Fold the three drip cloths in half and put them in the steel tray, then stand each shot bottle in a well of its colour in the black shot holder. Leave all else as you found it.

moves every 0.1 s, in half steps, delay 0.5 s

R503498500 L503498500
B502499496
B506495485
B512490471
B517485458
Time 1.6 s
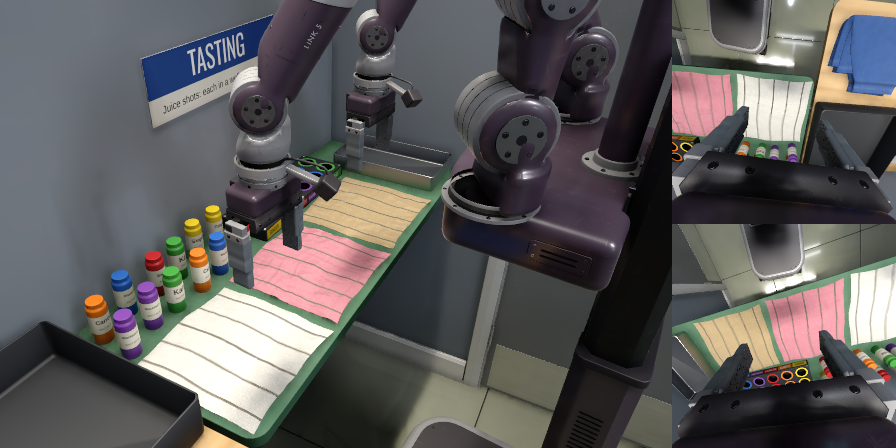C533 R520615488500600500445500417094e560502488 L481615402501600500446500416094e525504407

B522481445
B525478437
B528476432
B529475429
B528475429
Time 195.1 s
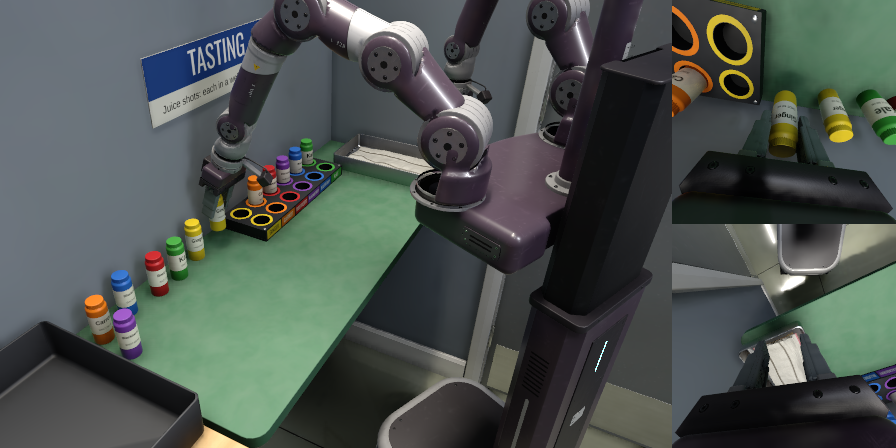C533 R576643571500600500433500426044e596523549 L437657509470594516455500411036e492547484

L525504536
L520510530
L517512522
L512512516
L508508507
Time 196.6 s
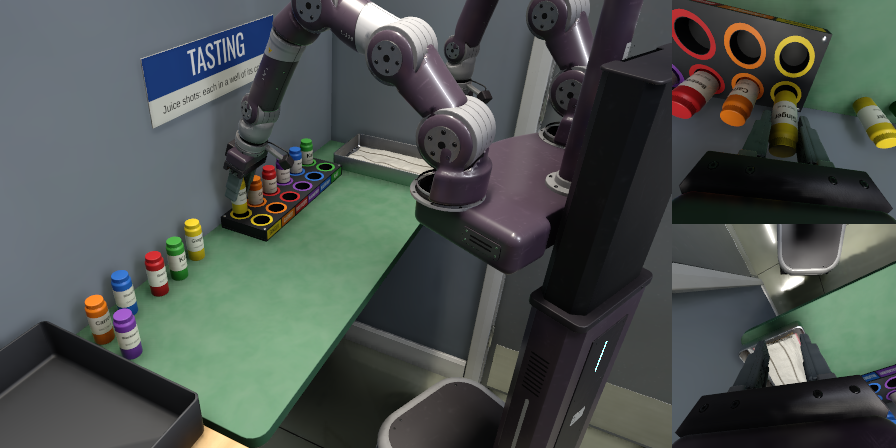C533 R576643571500600500433500426044e596523549 L446657525469594515455500411036e498546494

L502508499501500502500
L502508499
L503510500
L504510499
L503510498
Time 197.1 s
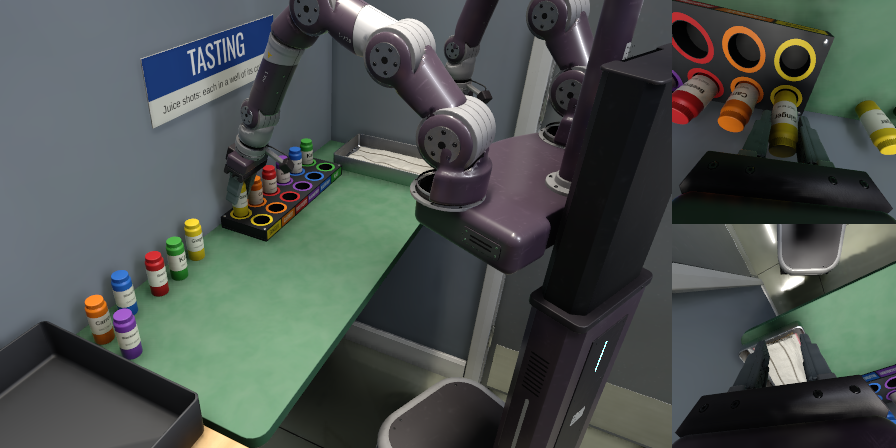C533 R576643571500600500433500426044e596523549 L447659525470594516454500411036e497548494

L502510499
L502506499
L502502499
hold
L503498500
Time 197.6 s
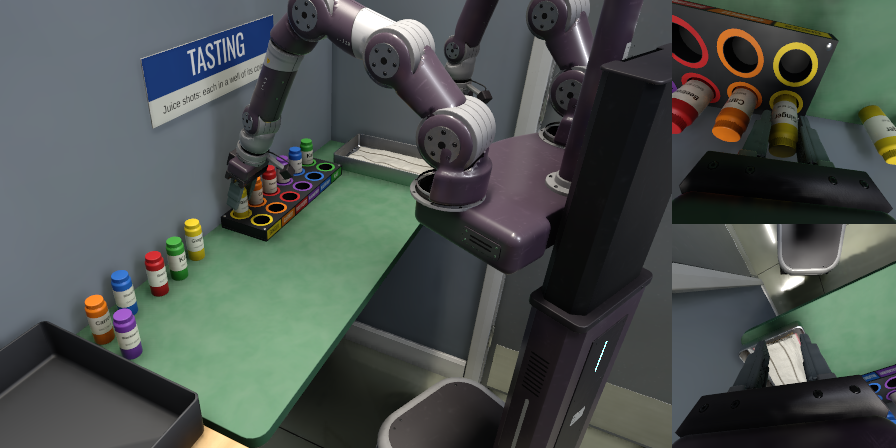C533 R576643571500600500433500426044e596523549 L447663525469594516454500411036e496550495

hold
hold
L503498498500500500510
L503498498500500500508
hold
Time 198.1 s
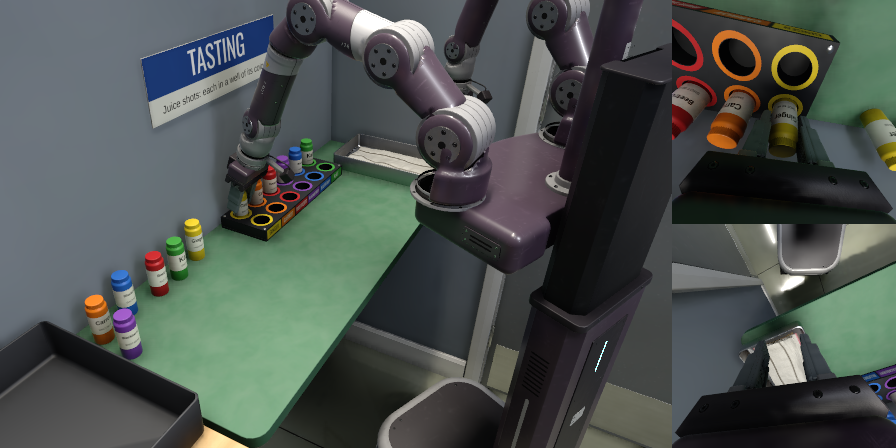C533 R576643571500600500433500426044e596523549 L447664525469594516454500411036e496552495

hold
hold
hold
L504490499
L508480497
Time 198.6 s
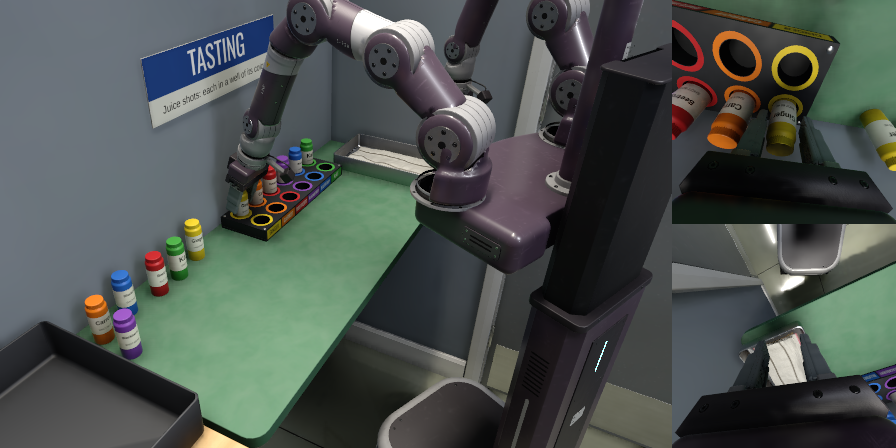C533 R576643571500600500433500426044e596523549 L447664525470594516454500411044e496552495

L512464493
L517448490
L516432481
L512426469
L498440457
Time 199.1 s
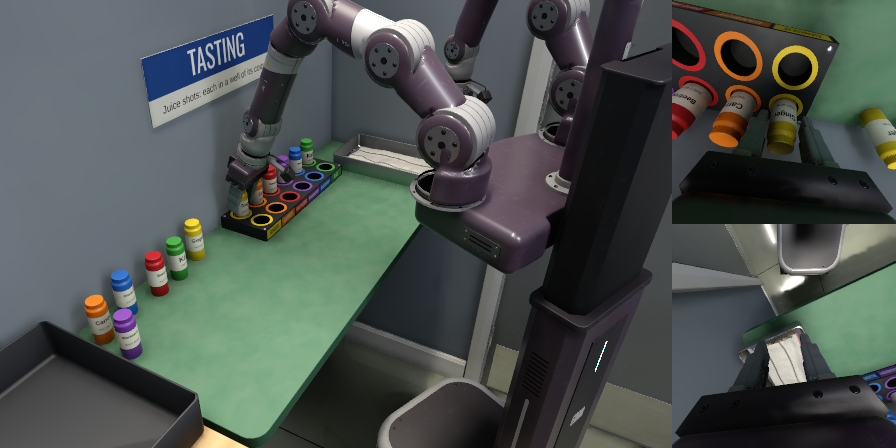C533 R576643571500600500433500426044e596523549 L447663525470594516454500411044e496551495

L481458444
L465472431
L459478418497498500500
L459486416
L462494416
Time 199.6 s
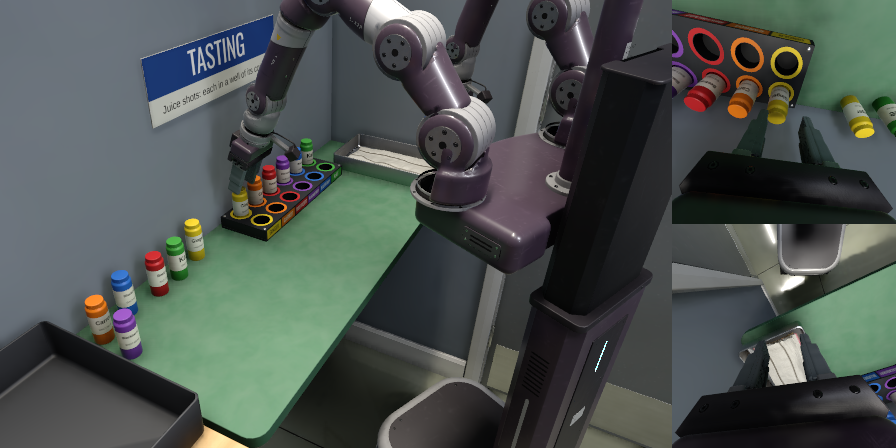C533 R576643571500600500433500426044e596523549 L450647519469594517454501411044e502539490

L463504418
L465512421
L467522422
L469526426
L475526436
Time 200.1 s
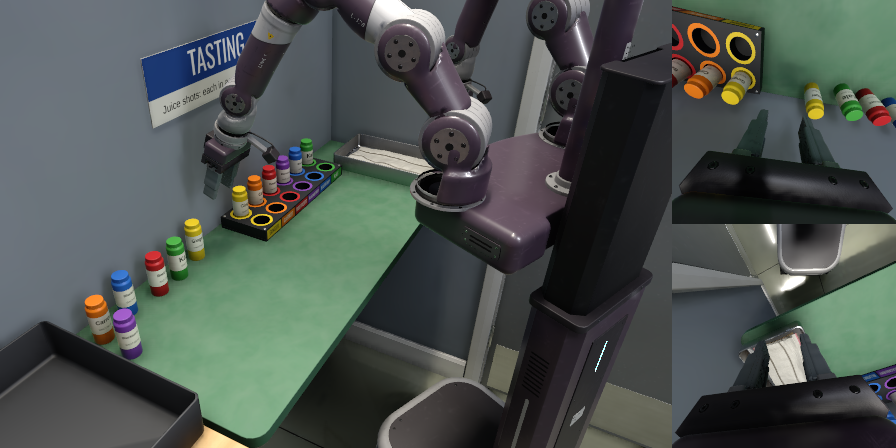C533 R576643571500600500433500426044e596523549 L440642500470594516454501411044e501534477

L479522448
L486518465
L493510480498500501500
L500504493
hold
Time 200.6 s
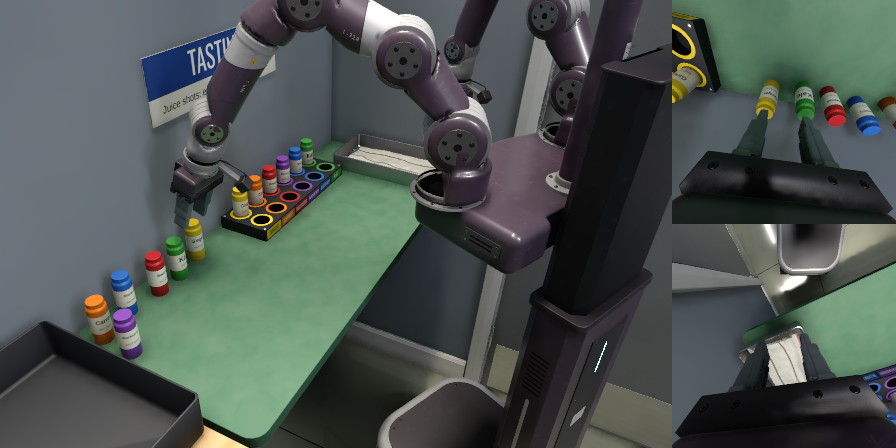C533 R576643571500600500433500426044e596523549 L431647479470594517454501411044e494539465

hold
L502496499
L502498499500500500497
L500500500500500500497
L501504502
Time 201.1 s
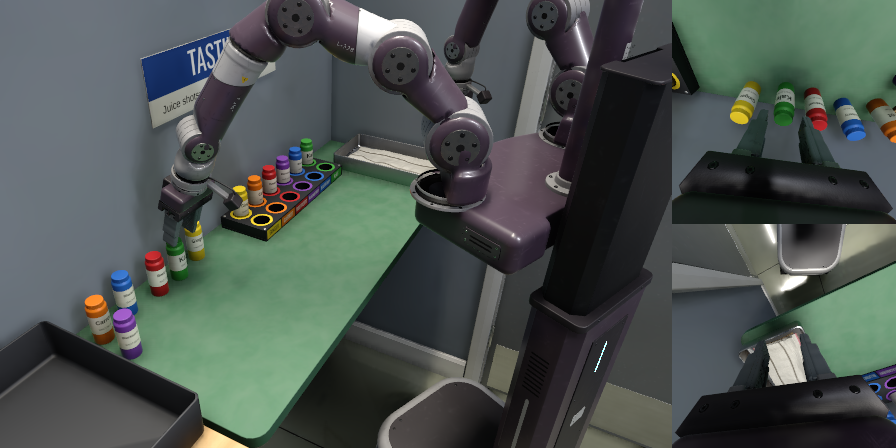C533 R576643571500600500433500426044e596523549 L427651472470594516454501411044e490544461

L500512503
L495518504
L494520502
L495522504
L495522504
